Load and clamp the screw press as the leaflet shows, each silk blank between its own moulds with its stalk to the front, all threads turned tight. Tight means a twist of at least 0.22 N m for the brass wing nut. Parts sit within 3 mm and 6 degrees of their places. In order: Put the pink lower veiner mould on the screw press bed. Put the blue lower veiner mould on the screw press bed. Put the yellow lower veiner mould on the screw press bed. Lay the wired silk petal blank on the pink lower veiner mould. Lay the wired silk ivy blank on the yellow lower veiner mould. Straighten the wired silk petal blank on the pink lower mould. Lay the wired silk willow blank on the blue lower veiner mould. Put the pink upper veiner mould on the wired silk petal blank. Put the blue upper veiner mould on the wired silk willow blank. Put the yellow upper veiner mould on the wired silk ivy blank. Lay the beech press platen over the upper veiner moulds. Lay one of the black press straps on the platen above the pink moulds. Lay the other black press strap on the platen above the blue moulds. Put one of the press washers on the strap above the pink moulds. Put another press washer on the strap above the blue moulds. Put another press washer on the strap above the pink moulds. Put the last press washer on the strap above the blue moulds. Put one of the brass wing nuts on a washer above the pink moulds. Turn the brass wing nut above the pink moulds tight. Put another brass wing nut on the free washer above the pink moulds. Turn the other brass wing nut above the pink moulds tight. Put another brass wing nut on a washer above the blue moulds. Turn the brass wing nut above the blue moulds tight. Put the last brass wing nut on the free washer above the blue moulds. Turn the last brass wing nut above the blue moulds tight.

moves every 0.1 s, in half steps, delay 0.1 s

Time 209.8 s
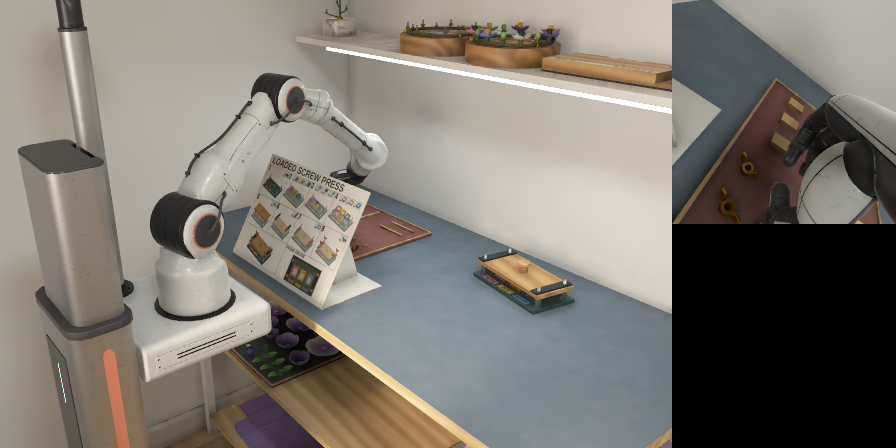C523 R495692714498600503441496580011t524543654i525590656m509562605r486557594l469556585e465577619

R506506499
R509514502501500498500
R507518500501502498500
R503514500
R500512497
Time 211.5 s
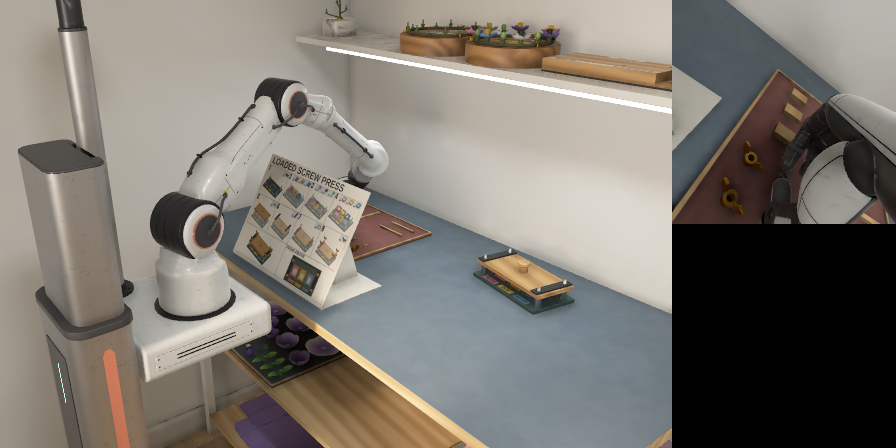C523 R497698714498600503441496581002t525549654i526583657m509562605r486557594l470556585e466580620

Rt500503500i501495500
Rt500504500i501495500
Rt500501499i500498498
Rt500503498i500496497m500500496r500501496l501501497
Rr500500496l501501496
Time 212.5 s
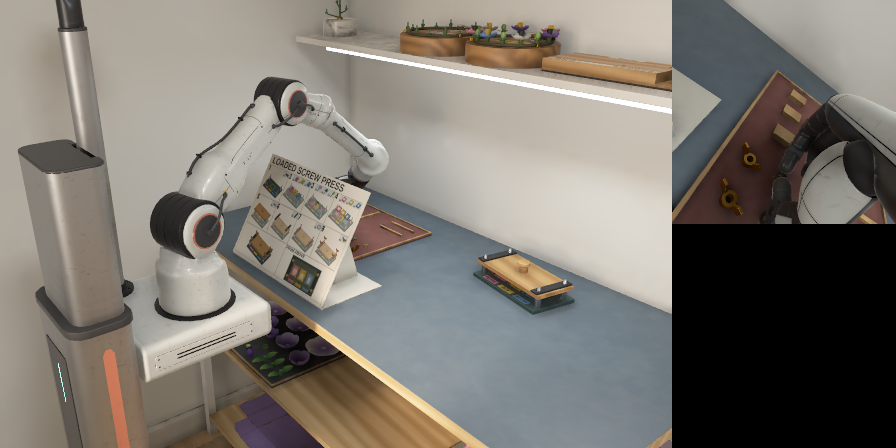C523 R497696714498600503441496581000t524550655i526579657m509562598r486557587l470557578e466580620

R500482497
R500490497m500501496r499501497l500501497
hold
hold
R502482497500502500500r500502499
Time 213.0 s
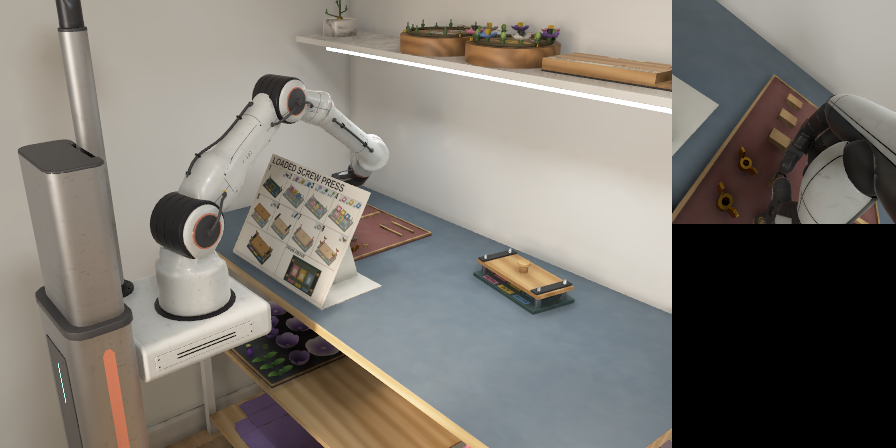C523 R497693714498600503441496581000t524550655i526579657m509563592r486558582l469559575e465578619

R508464493500508500500
R526450482500514500500
R549450469500518500500
R568462456500522500500
R581480449500526500500
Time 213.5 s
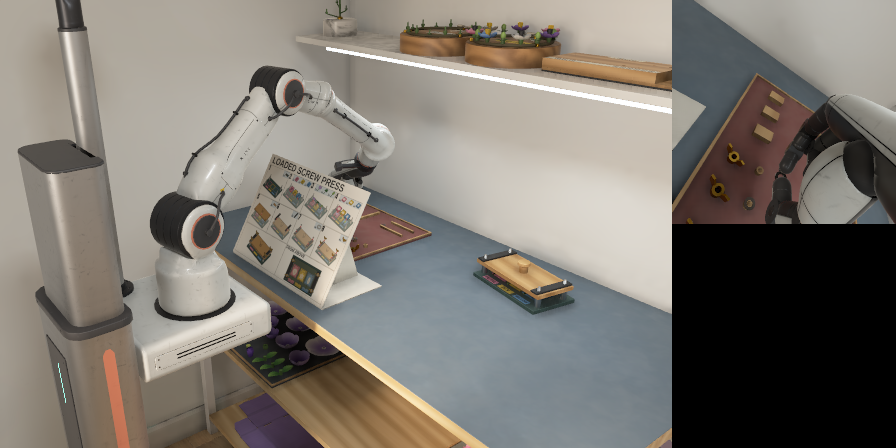C523 R507683708499600504453496588000t525550655i526579657m509563592r486560582l469559574e466572612

R588490446500530500500
R587494445500532500500
R587494445498534499500
R587494445498534499500
R584494448500534500500
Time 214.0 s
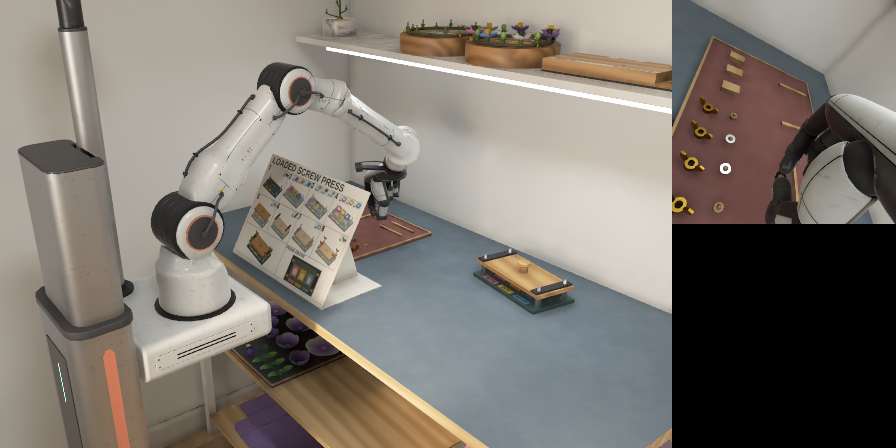C523 R531681694499600504483496598000t525550655i526579657m509563592r486560582l469559574e471569603

R583494450500536500500
R581494449500536497500
R577496451500534497500
R579496452500534497500
R579496452500536497500
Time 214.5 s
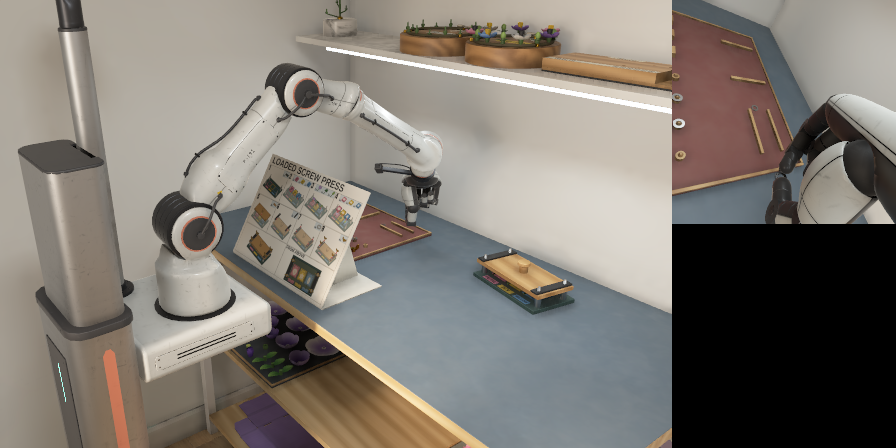C523 R552680681500600504513496599000t525550655i526579657m509563592r486560582l469559574e475569598

R580494450500536497500
R579494452497534498500
R582494452497534498500
R586494450500536497500
R584494448500536497500
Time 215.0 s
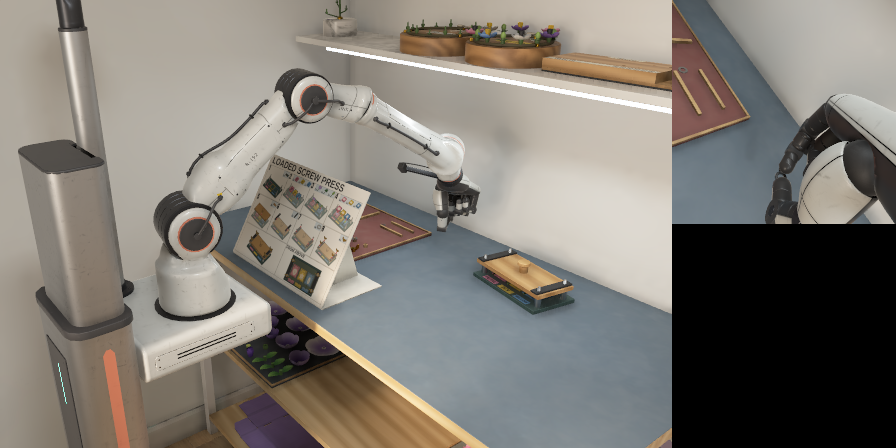C523 R577679666500600503549497587000t525550655i526579657m509563592r486560582l469559574e481572592

R587496448500534497500
R586494450500532497500
R585496447498530496500
R584496448498528496500
R582500452500526497500
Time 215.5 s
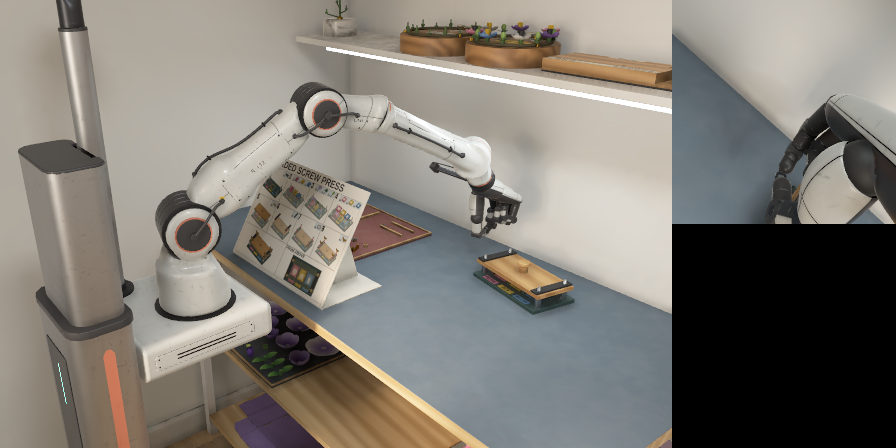C523 R601678651501600503573497569000t525550655i526579657m509563592r486560582l469559574e489580589

R567508461500520497500
R550518470498516496500
R529524485498510496500
R512524494500504497500
R500514500500502497500
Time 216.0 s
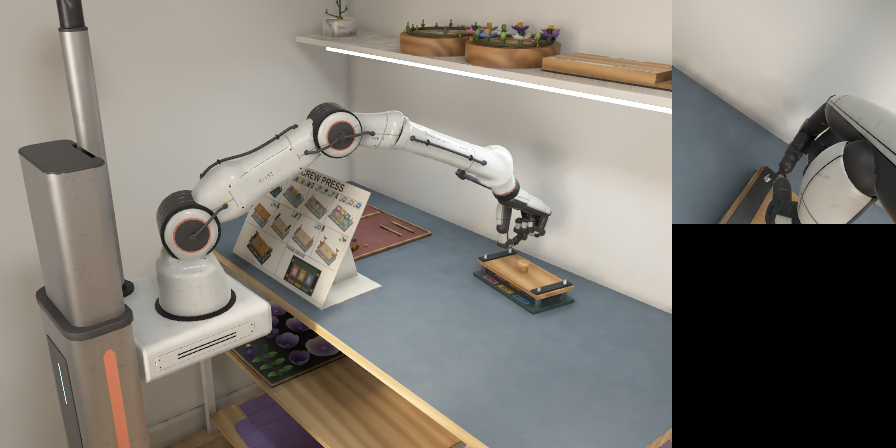C523 R614684644502600503581497559000t525550655i526579657m509563592r486560582l469559574e495589588

R497502500
hold
R497500500
hold
hold
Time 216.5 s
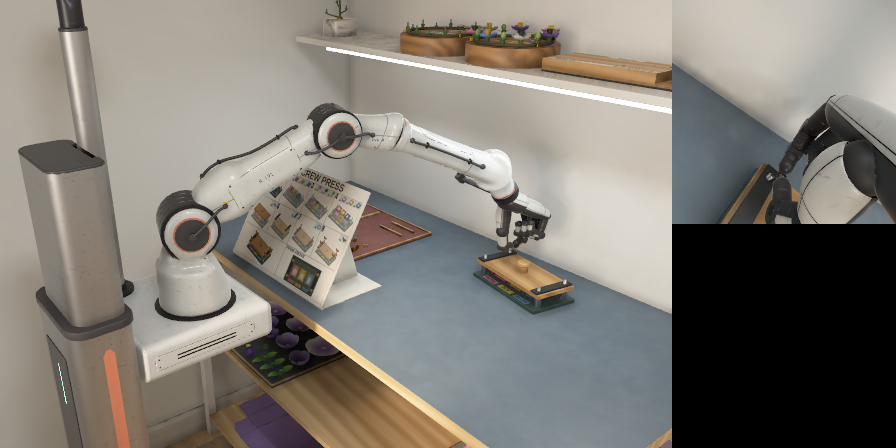C523 R614684644503600502581496558000t525550655i526579657m509563592r486560582l469559574e495589588

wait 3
R497498500
hold
R497496500
hold
hold
R495500504
R492500507
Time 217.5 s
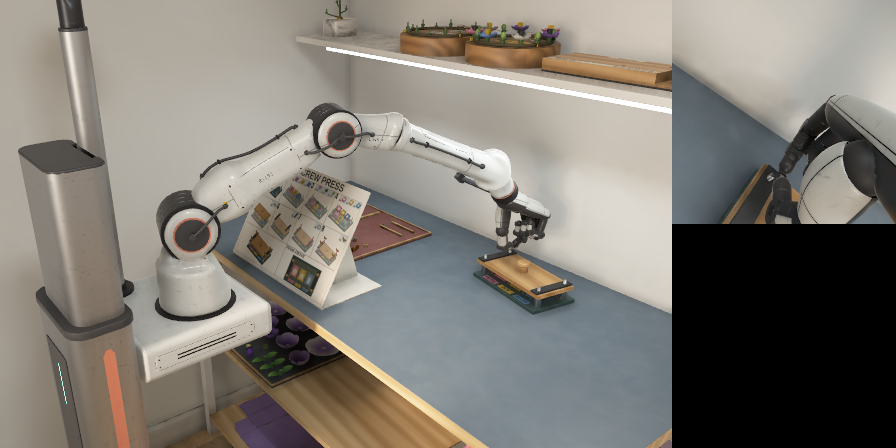C523 R613684644503600502581496558000t525550655i526579657m509563592r486560582l469559574e495588588

R491498508i500497499
R492498507
R495502504
R497504500
R500506500
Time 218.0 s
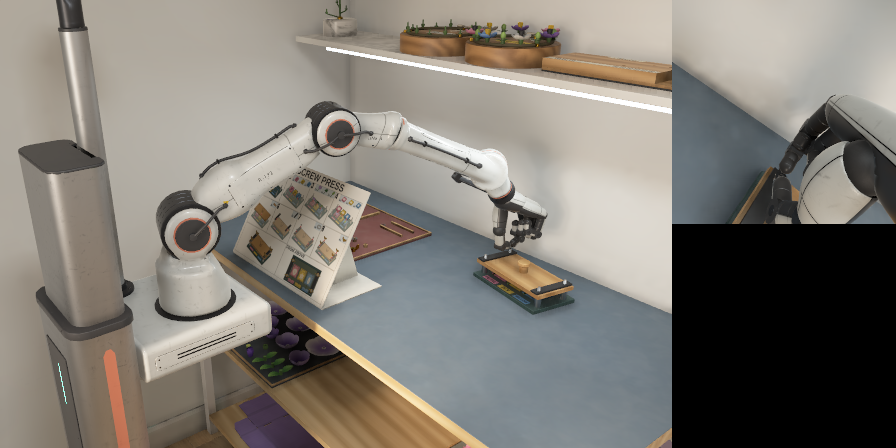C523 R612685646503600502581496558000t525551655i526580658m509563592r486560582l469559574e494588589

R503504500
R500504500
R498502499
R497502500
R496502499
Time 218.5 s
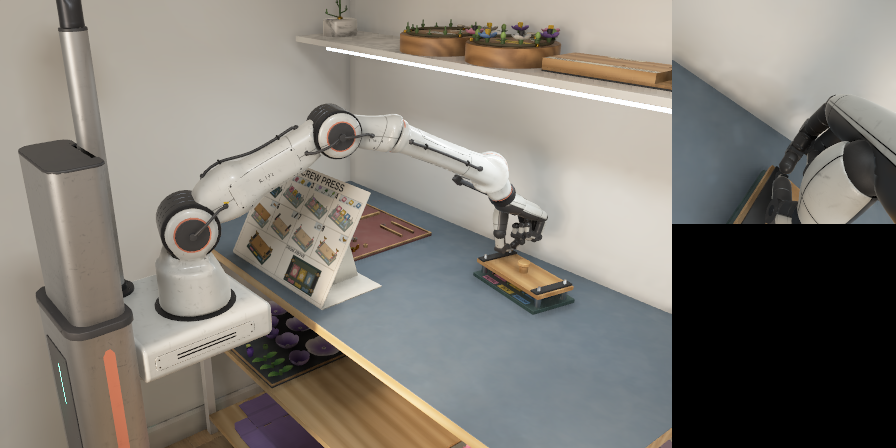C523 R613686646503600502581496558000t525551655i526580658m509563592r486560582l469559574e495589589

hold
hold
Rt501503498
R498500499t500501499i500499499
Rt500499500i500501500
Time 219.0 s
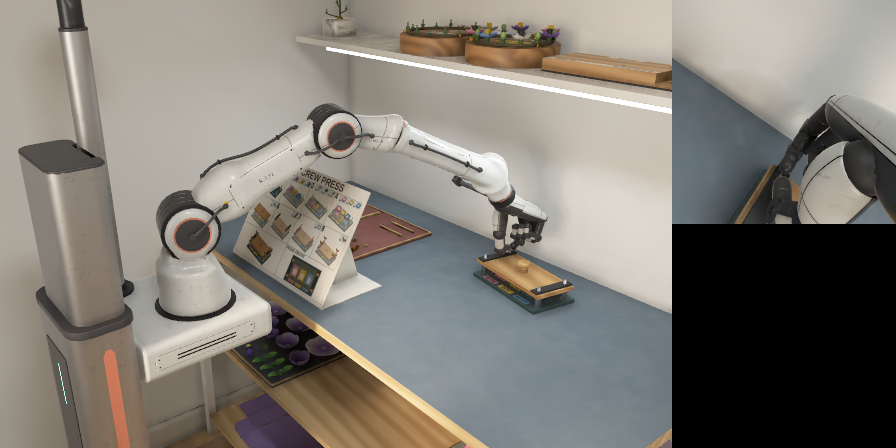C523 R612687646503600502581496558000t525551654i526580658m509563592r486560582l469559574e495589589

Rt500498500i500502500
Rt500497500i500503500
Rt500496500i499504500m500500501r500500501l500500501
Rt500495500i499507499m500499507r500497504l501497504
Rt500498500i499505499m500499510r500496505l500498504
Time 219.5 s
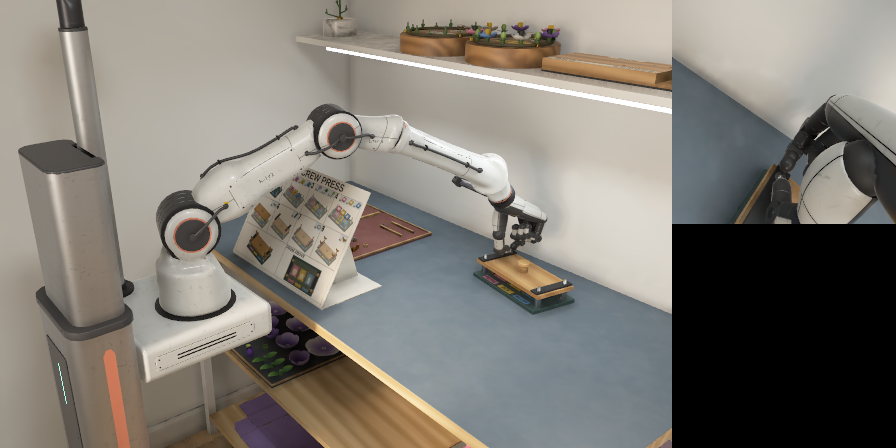C523 R612687646503600502581496558004t524548654i526583658m509563592r486560582l469559574e495589589

Rm500497506r500498508l500499503
Rm500499505r500500506l500500502
Rm500500503r500501505l501500502
Rm500500503r500500503l501500502
Rm500501503r500500503l500500502
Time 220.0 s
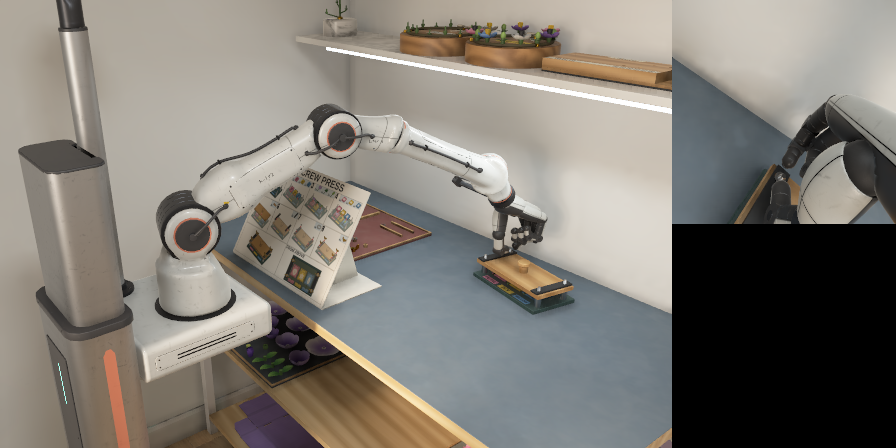C523 R612687646503600502581496558007t524546654i525588657m509561602r486557591l469556579e495589589

R497498500l500500502
Rl500500502
R498490499l501500502
R500482497l501500502
R505472494
R510470490l500499501
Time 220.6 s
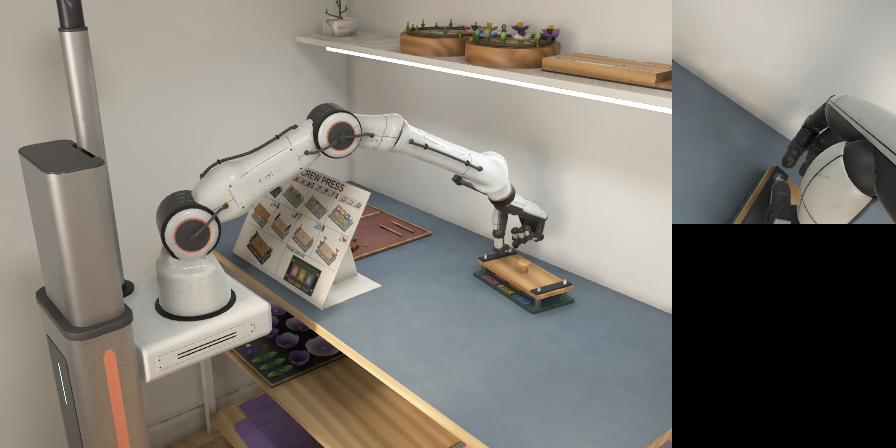C523 R612686646503600502581496558008t524546654i525588657m509561605r486557594l470556583e494589589

R509480492l500499501
R502494497
R500498500
hold
hold
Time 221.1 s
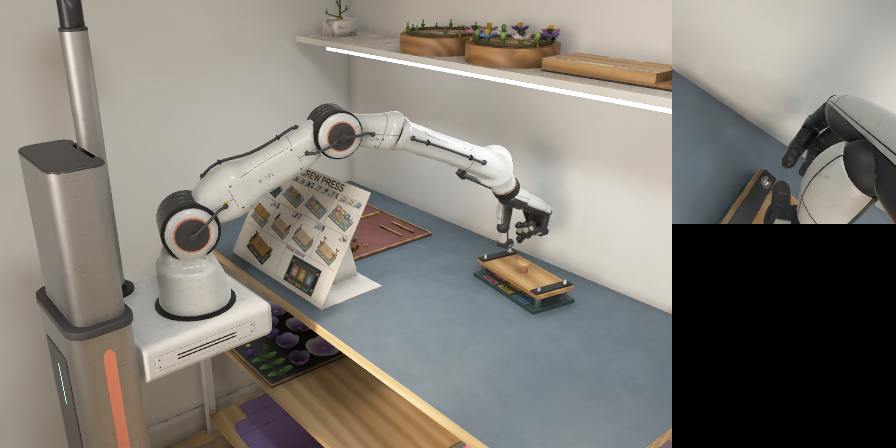C523 R614682645503600502581496558008t524546654i525588657m509561605r486557594l470555585e495589589

hold
R492484501500502500500t500498500i500501500
R481470508500506500500
R455470523500512500500
R429484534500518500500
R423492539498522499500
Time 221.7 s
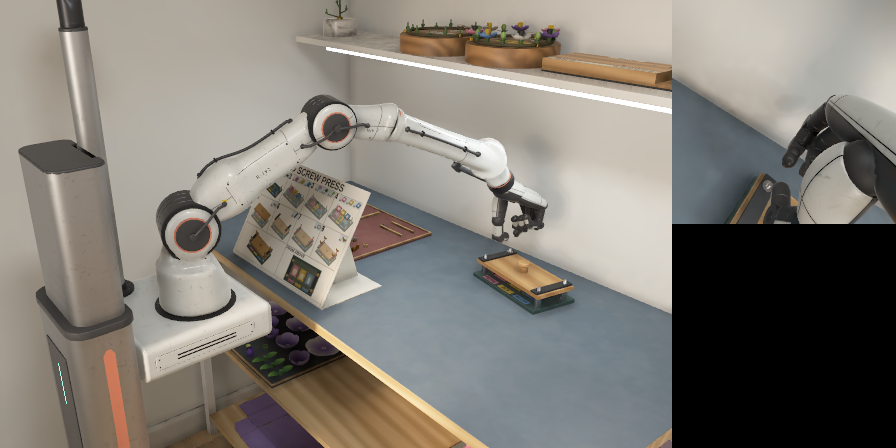C523 R608677648503600503585496553010t524544654i525589657m509561605r486557594l470555585e487579590

R427494537497522500500
R429498537497522500500
R432500534497524500500
R436500532499524502500
R435498533499524502500
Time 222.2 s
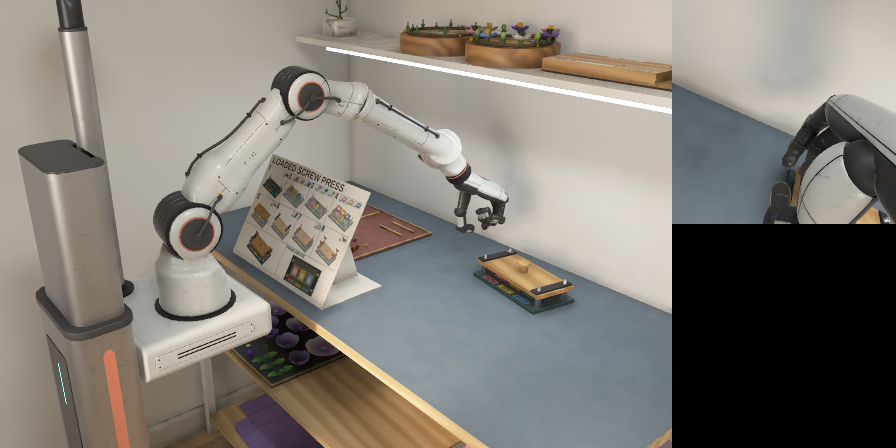C523 R588677658504600502595496532010t524544654i525589657m509561605r486557594l470555585e475568596

R429498537497526500500
R423500539497532500500
R420498540497534500500
R417498540497536500500
R415498543499536502500
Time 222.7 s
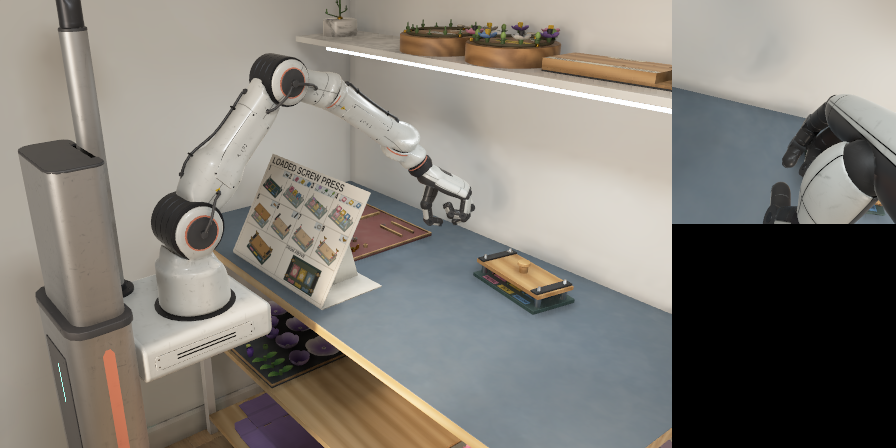C523 R568676669504600501600496504010t524544654i525589657m509561605r486557594l470555585e463563603

R415500543499536502500
R415502543497538500500
R415502543499538502500
R415500543499536502500
R415500543498538503500
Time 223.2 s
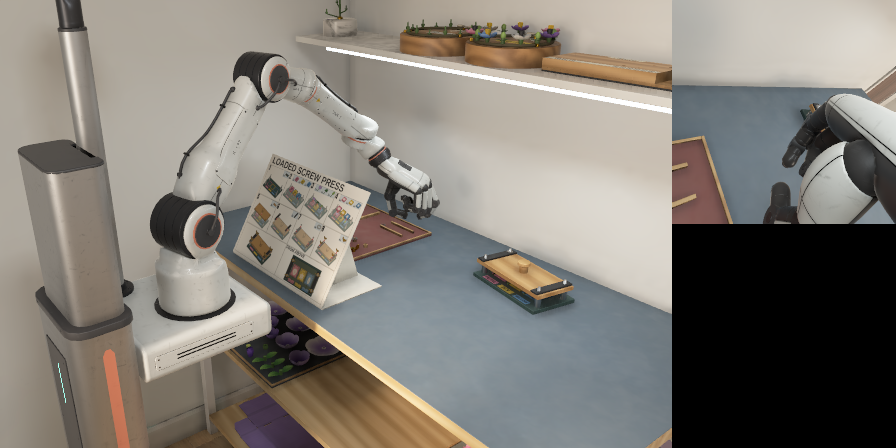C523 R545676681505600501595496468010t524544654i525589657m509561605r486557594l470555585e455566613

R413502542498536503500
R408502546499536502500
R405500546499536502500
R404502548499536504500
R409516544499534504500
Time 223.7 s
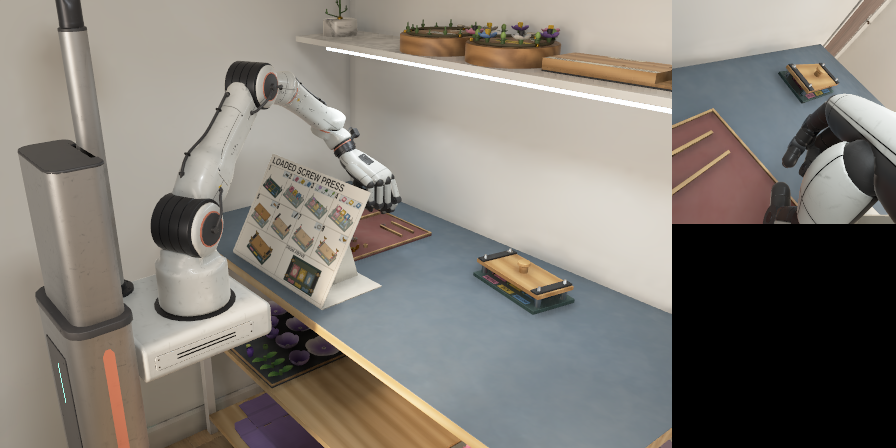C523 R521676694505600499578495438010t524544654i525589657m509561605r486557594l470555585e448574626

R414534540500532503500
R437552530500524503500
R462560517500518503500
R482554507500514503500
R494538501500508503500
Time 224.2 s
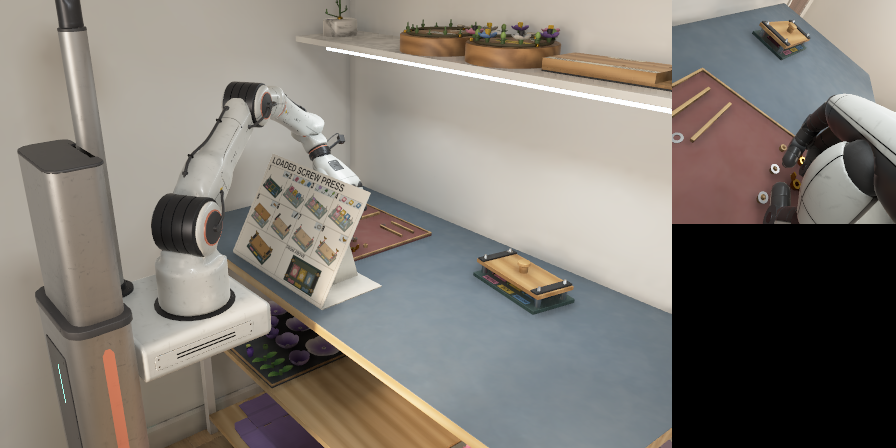C523 R504688702504600497560496420010t524544654i525589657m509561605r486557594l470555585e445588637

R500520497
R500508497
hold
hold
hold
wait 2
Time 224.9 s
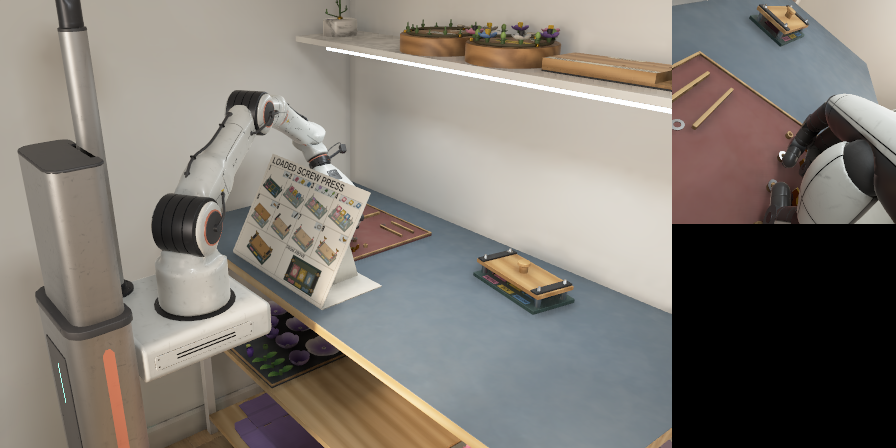C523 R504692703503600498559496419010t524544654i525589657m509561605r486557594l470555585e446590638

R501498496
R502498494
R501498496
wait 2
R496506499
R493514502499500502500
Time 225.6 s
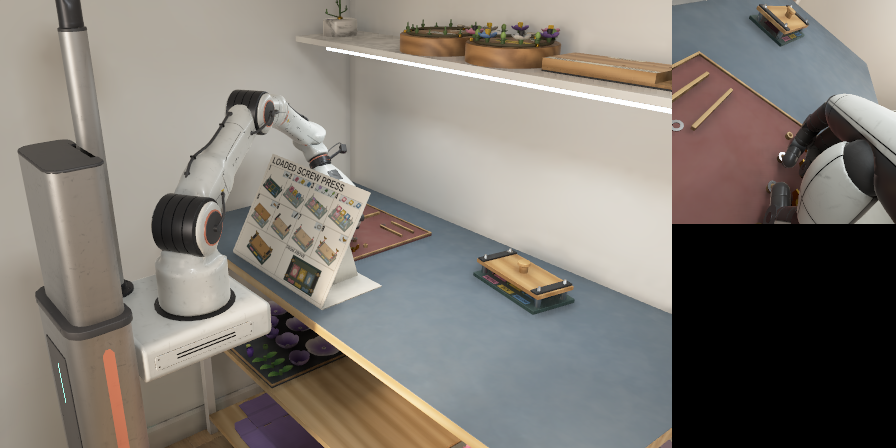C523 R504692702503600498559496419010t524544654i525589657m509561605r486557594l470555585e446590638

R493518502
R497516500
R500514497
R500510497
hold
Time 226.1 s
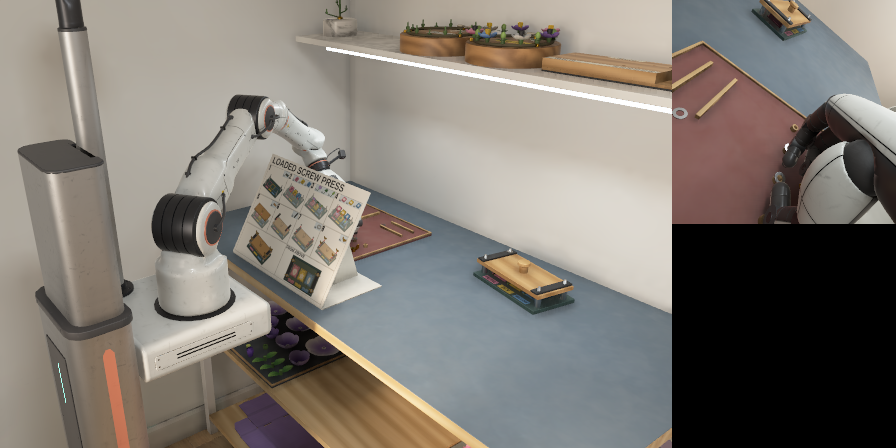C523 R503697703502600497559496419010t524544654i525589657m509561605r486557594l470555585e446594640

hold
hold
Rt500506500i500495500
hold
Ri501495500
Ri501494499
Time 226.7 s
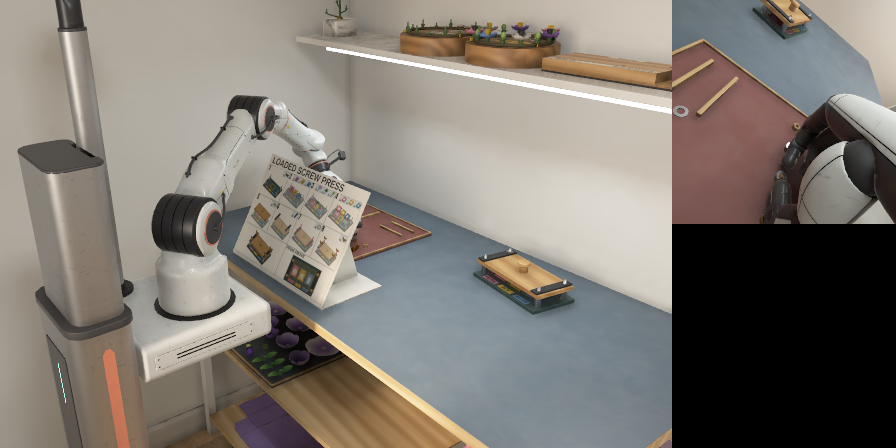C523 R503698703502600497559496419004t524548654i525586657m509561605r486557594l470555585e446593640

Rt500502500
Ri500495500
Rt500503500i500495500
Rt500500499i500498499r500500499
R500500497t501504498i501496497m500500496r500500496l501501496
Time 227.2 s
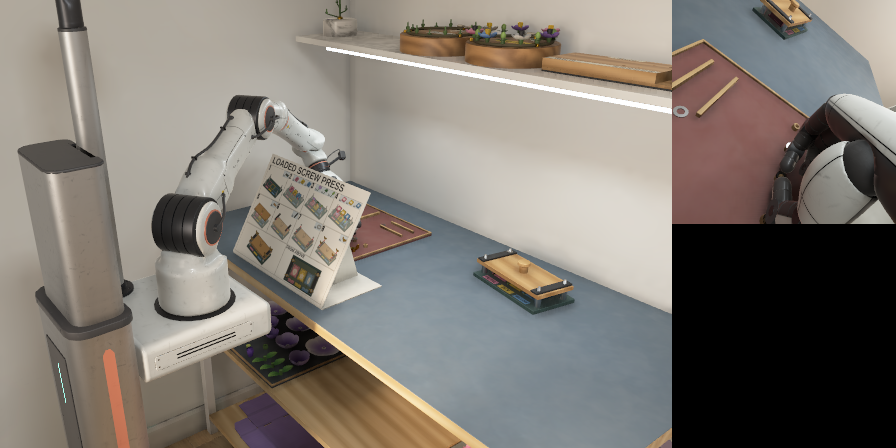C523 R503698703502600497559496419000t524551655i526580658m509561605r486557594l470555585e446593640

Rm500499495
R500496497i501496498r500500496
R500490497t500504499m500500495r500500496l501501497
R500484497m500500495r500500496l500501497
R500478497r500500496l500501497
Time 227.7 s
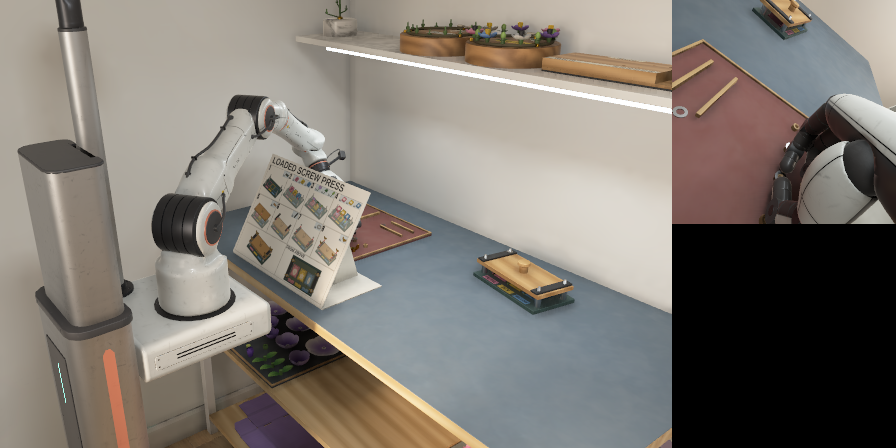C523 R503697703502600497559496419000t525551655i526580656m509561598r486557588l470557579e446592639

R500480497t500504498m500500496r500501496l500501497
R500488497
R501494498m500501497r499501497l500501497
hold
R500498497i500496499m500502498r499502498
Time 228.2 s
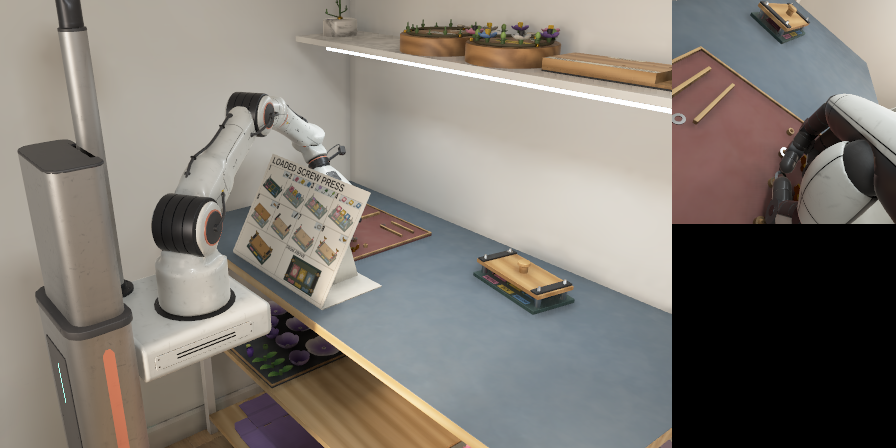C523 R503694703502600497559496419000t524551655i526580656m509561593r486558584l470558575e446591639

hold
hold
R501480496502498501500t500503499i500497499m500500501r500501500
R505460494i500498499m500499503r500500502l501499502
R515438486500498500500m500499504r500500503
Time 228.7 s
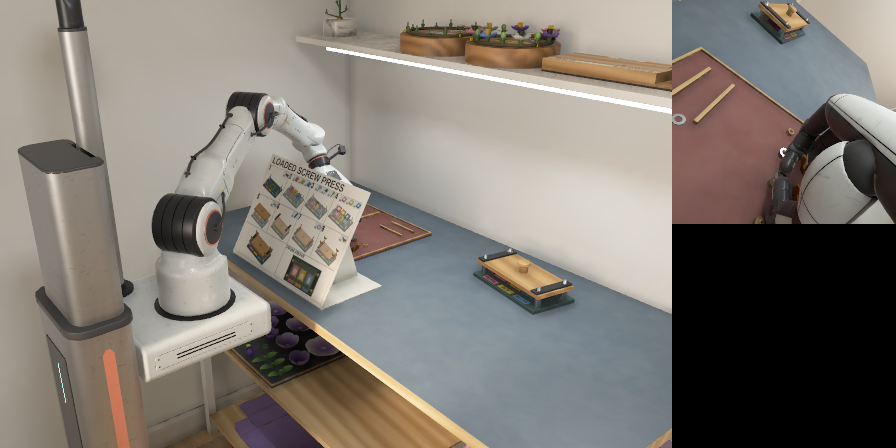C523 R503692703502600497559497420000t524551655i526580657m509563591r485559582l469559574e446590638

R528432473l501499503
R552444454500496500500m500500502r500500502
R570464440500494500500
R582482432500494500500
R582494432498496499500i501497498r500500499
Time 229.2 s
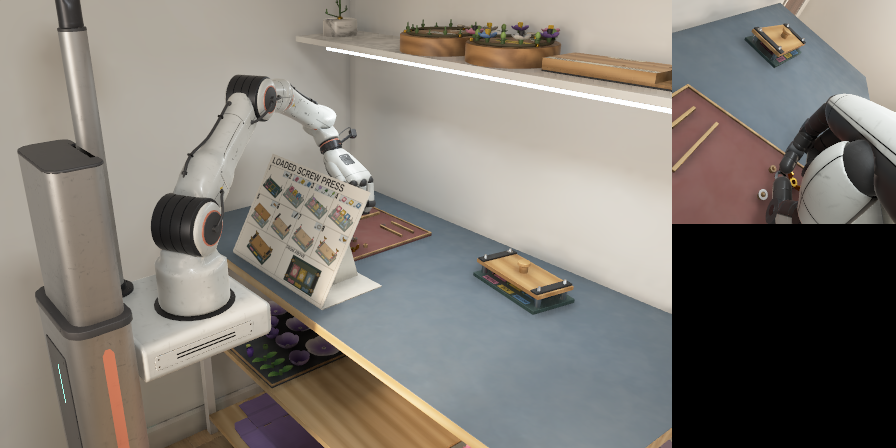C523 R516678692501600498563497422000t524551655i526580657m510562595r486559586l470558577e451577627

R583500430498494499500i501496498m500501499r500500498l500500499
R582498432498494499500t501504498m500501498r500501497l500500498
R583496430498494499500m500501497l500501498
R583498430501494498500r500501498l500501498
R583498430501494498500t500504498
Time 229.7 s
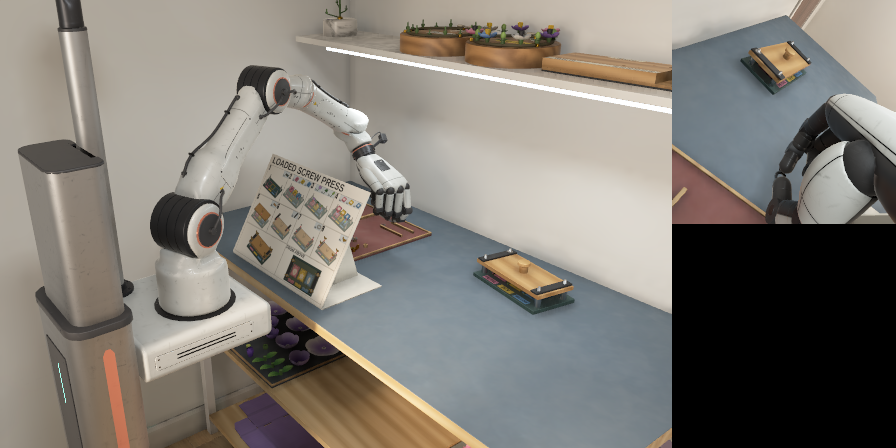C523 R539677674501600497567497426000t525551655i526580657m510563593r486560583l469558575e459572618

R583498430500494497500
R583498430500494497500
R582500432500492497500
R582498432500492497500
R583498430500494497500
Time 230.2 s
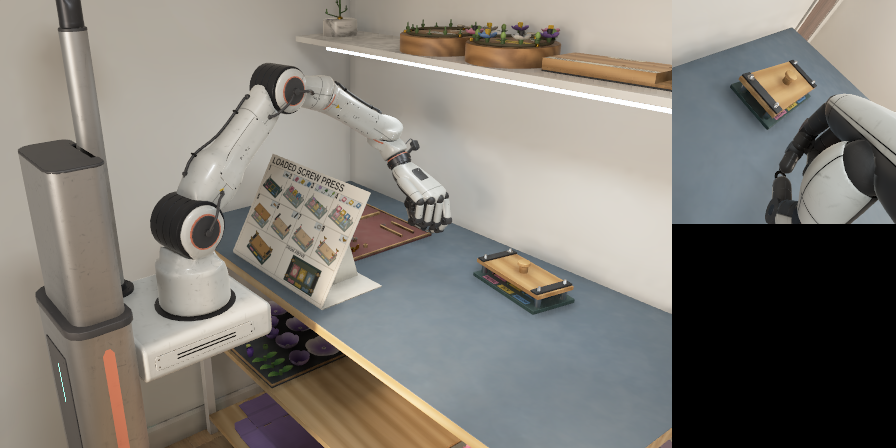C523 R560678657501600498571497430000t525551655i526580657m510563592r486560582l469559574e466571611

R585498431500494497500
R583500433501494498500
R583500430501494498500
R582498432500492497500
R583498433500492497500
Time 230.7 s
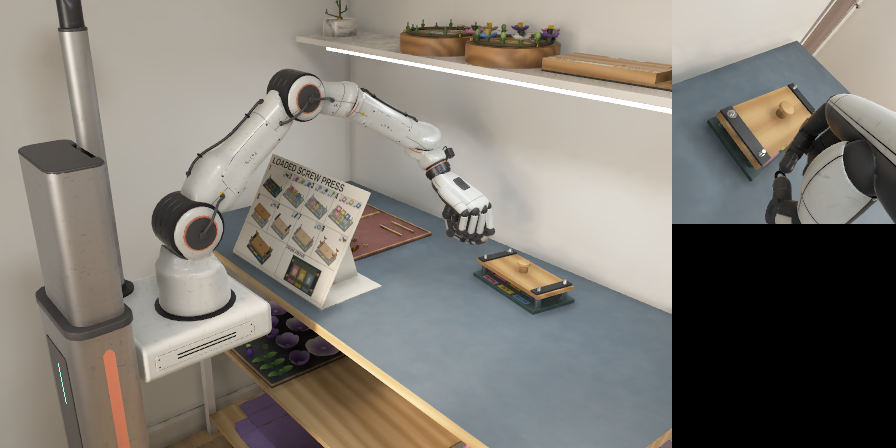C523 R583678638501600498576498435000t525551655i526580657m510563592r486560582l469559574e476573603

R583498433500494497500
R581498433501494496500
R582498432501494496500
R582500432500494497500
R582500434501496498500
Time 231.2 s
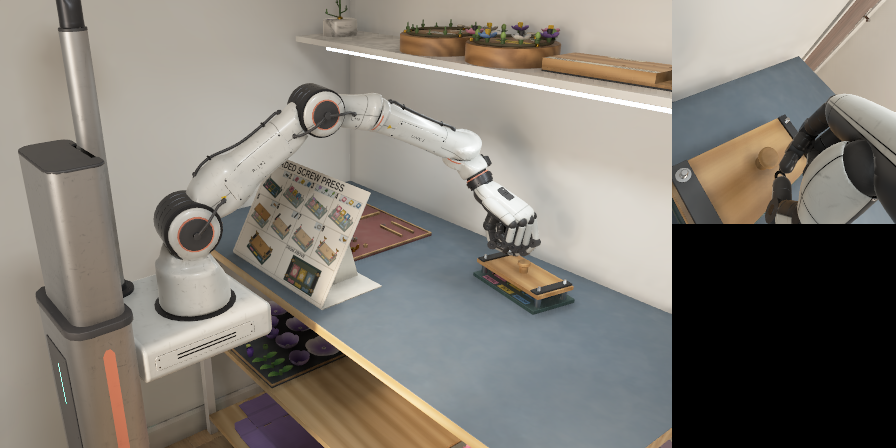C523 R608678617501600498580497440000t525551655i526580657m510563592r486560582l469559574e489583593

R582500434502496497500
R579502435501496496500
R565510447500496497500
R551520459
R530524477501498496500
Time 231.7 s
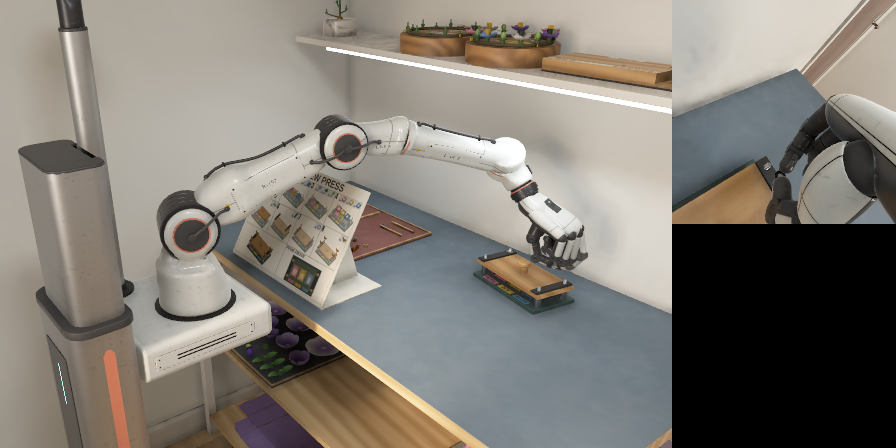C523 R627679601501600498582498443000t525551655i526580657m510563592r486560582l469559574e499597588

R512524491
R502514501
R499506502
hold
hold
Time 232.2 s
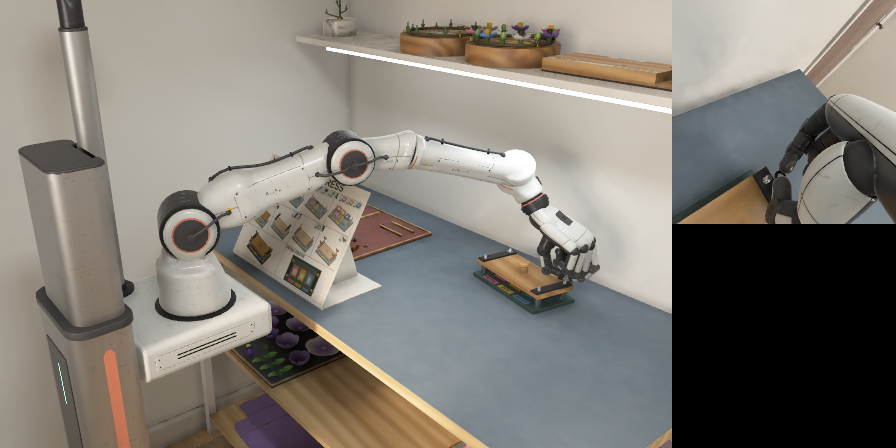C523 R632684598502600498583497444000t525551655i526580657m510563592r486560582l469559574e502602586

hold
hold
R498498503
hold
R496498502
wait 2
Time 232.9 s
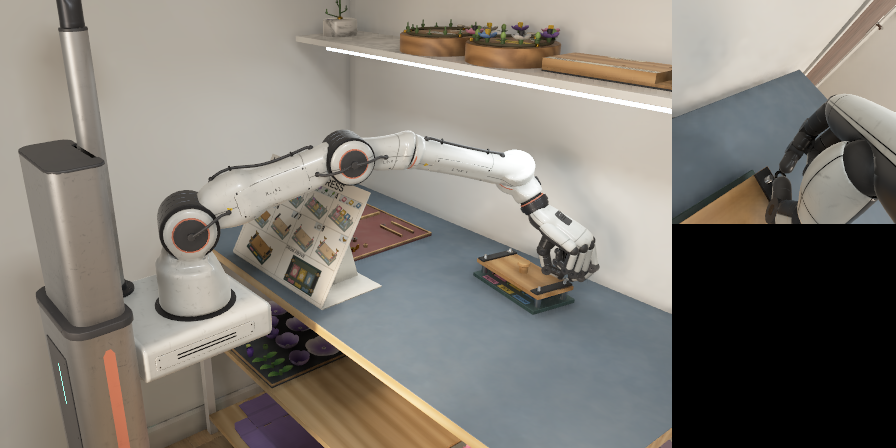C523 R632684598503600498583497444000t525551655i526580657m510563592r486560582l469559574e501602586

R499498504
R502498511
R500500513
R499500512
R498500506
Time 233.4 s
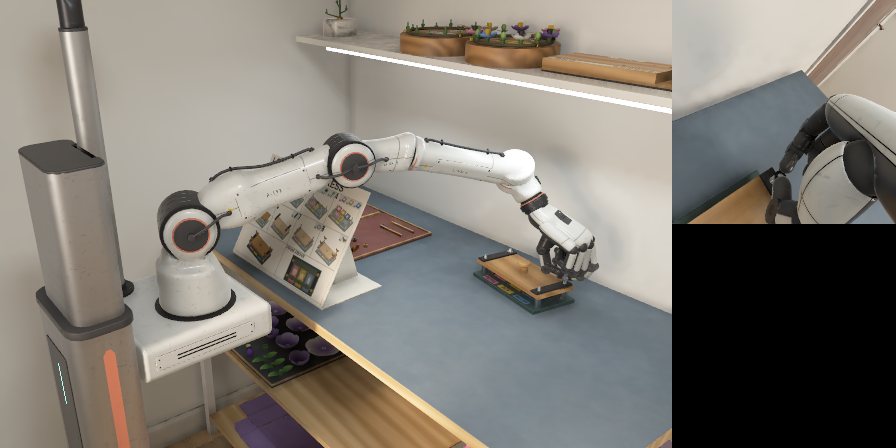C523 R632685601503600498583497444000t525551655i526580657m510563592r486560582l469559574e502605588

R498502499
R498504496
R498504496
R498504499
R498502499
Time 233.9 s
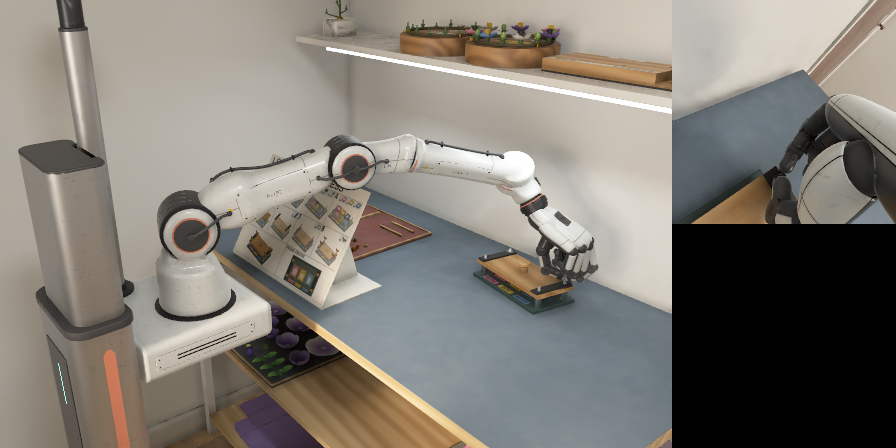C523 R632686601503600498583497444000t525551655i526580657m510563592r486560582l469559574e502606588

R497502500
R497500500
hold
hold
Rt500503499i500497499m500500499r500500499
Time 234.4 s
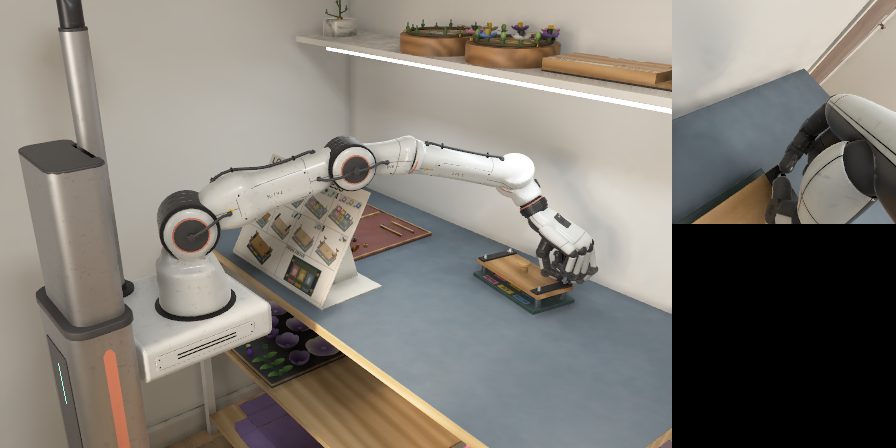C523 R633687601503600498583497444000t525551655i526580657m510563592r486560582l469559574e502606588

R497498500t500501500i500499500
Rt500499500i500501500m500500501r500500501
Rt500498500i500502500m500500501r500500501
Rt500497500i500503500
Rt500496500i499505500m500500502r500500501l500499502
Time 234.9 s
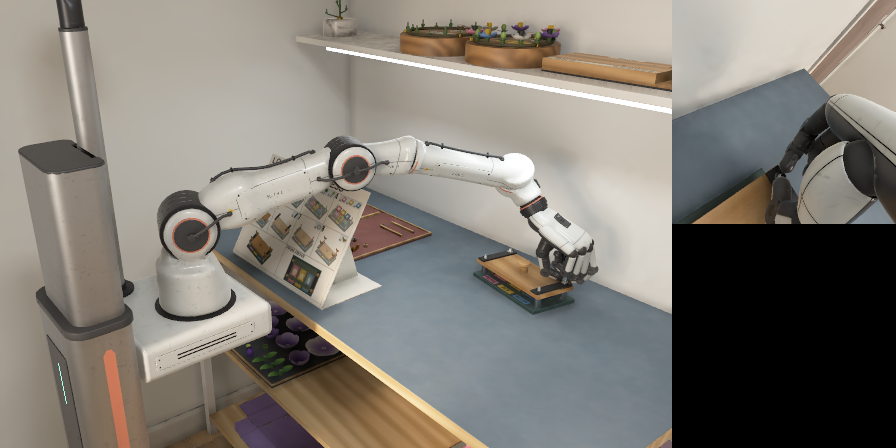C523 R632687601503600498583497444001t525550655i526581657m510563593r486560583l469559574e502606588

Rt500496500i499506500m500499507r500500504l501498505
Ri499505499m499500508r500500505l500499505
Rm499500508r499500505l500501504
Rm499499505l500500504
Ri500499500m500499504r500500503
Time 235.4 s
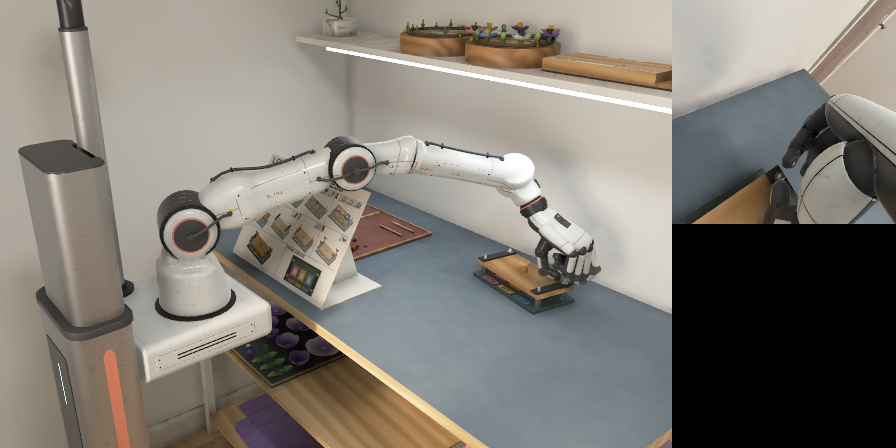C523 R632687601503600498583497444009t525545655i525589657m509562602r485559589l469558581e502606588

Ri500499500r500500503
R498498499m500500502l501499502
Rr500499502
hold
R497490500m500501501r500499501l501499501
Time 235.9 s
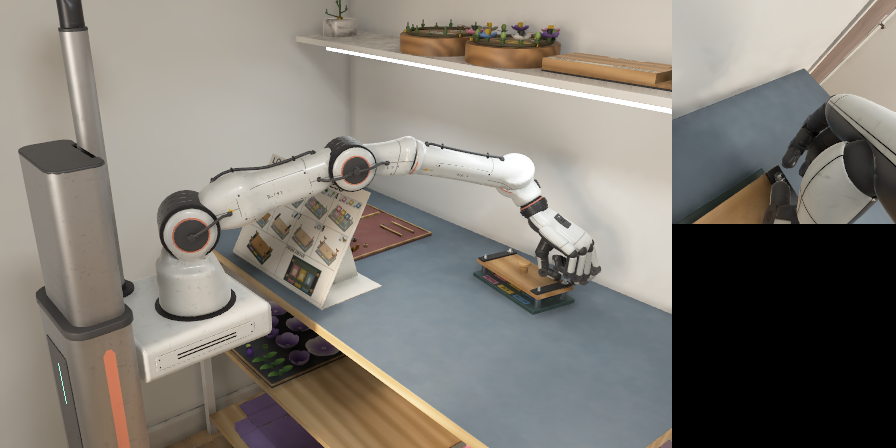C523 R633687601503600498583497444008t525545655i525588657m509561605r486559592l469556584e502606588

R496482499r500499501
R494472491r500499501
R494472485r500499501
R494480488
hold
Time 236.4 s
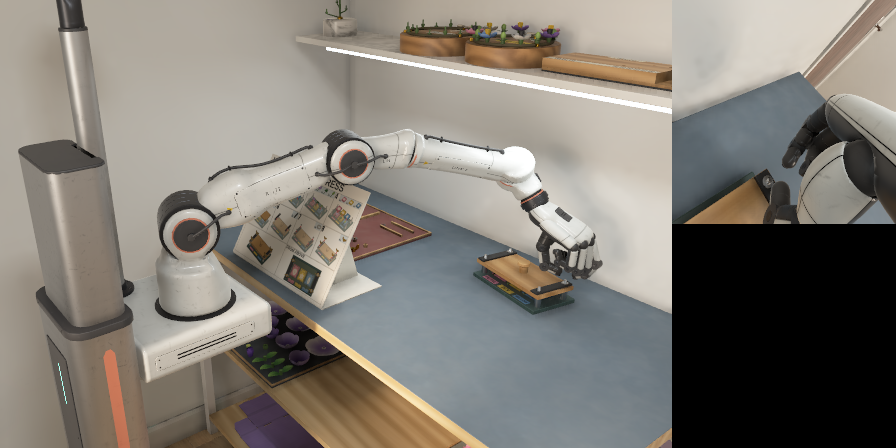C523 R632682599503600499583497444008t525545655i525588657m509562605r486557593l470555585e501602586

hold
hold
hold
R492482504t500498500i500501500
R482470511
R458472529500502500500
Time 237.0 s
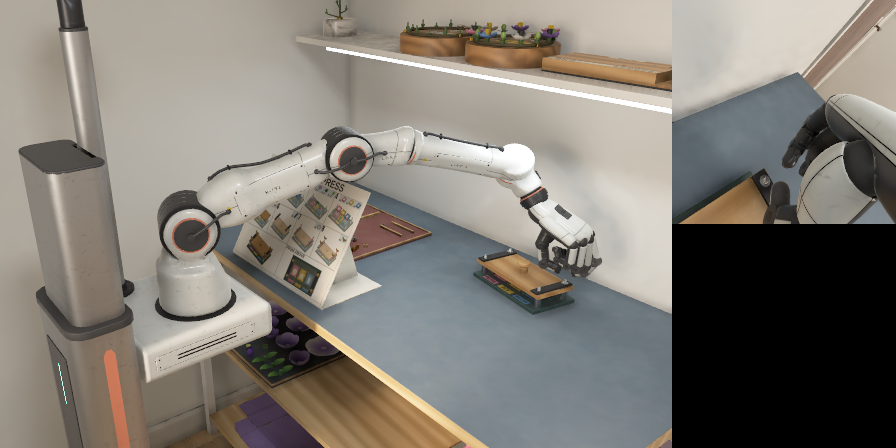C523 R630679600503600499583497444010t525544655i525589657m509562606r486557594l470555585e500598587

R435484546499504502500
R424492558497504500500
R416496564500506500500
R413498565499506502500
R413498565499506502500
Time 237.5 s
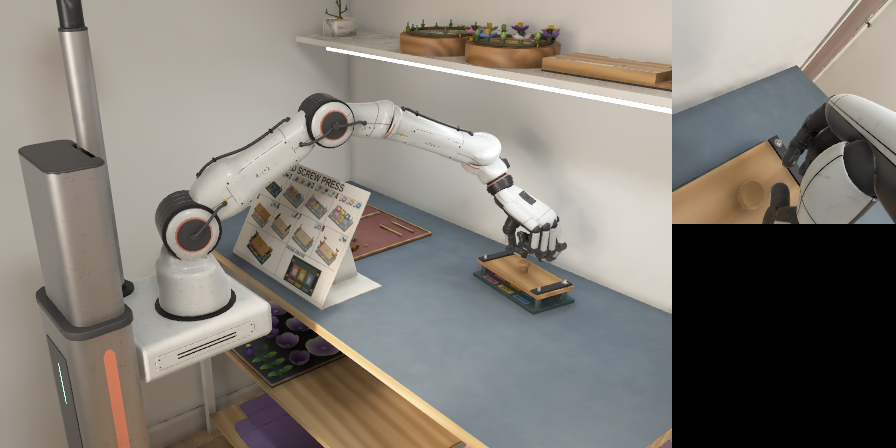C523 R610677615504600498580496440011t525544655i525589657m509562606r486557594l470555585e488581593

R413500565499506502500
R413500565499506504500
R412500566499508504500
R413500565500508503500
R413500565500508503500
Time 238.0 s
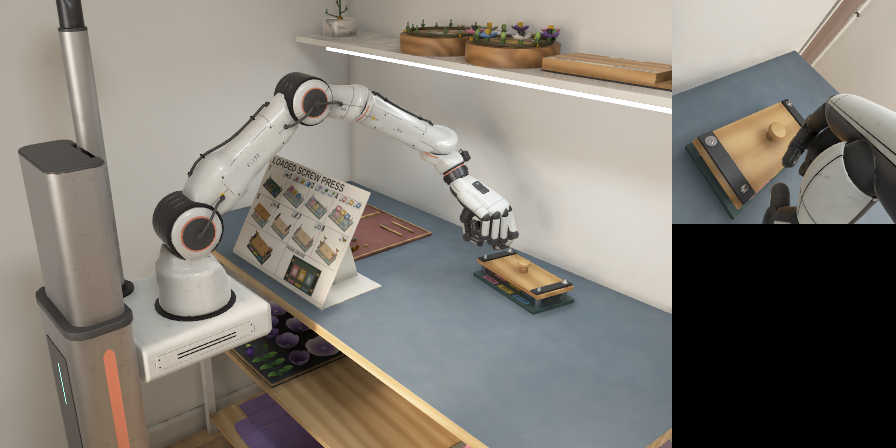C523 R587677634504600498576496435011t525543655i525589657m509562606r486557594l470555585e477573601

R413498565500508503500
R413498565499508502500
R413500565499508502500
R413500565500506503500
R413500565500508503500
